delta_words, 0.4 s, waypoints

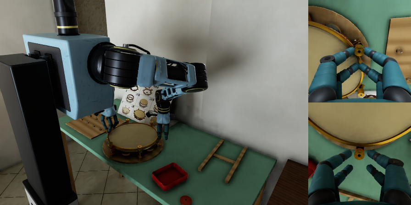R 47 570 935, 0 100 0, 15 0 99, 30, tips 19 -23 131, 19 23 131, -19 23 131, -19 -23 131. L -248 569 1013, 0 100 0, -71 0 70, 14, tips 19 14 131, 19 -16 131, -19 -8 127, -19 5 127. Base. Camera 651, 0 38 92, 100 0 0

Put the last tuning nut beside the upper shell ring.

R right 1 close 12t500506500i500494500m500495500r500505500 L down 1 tipaway 0 close 14t500490496i500516493m500503499r500496498 B500500500
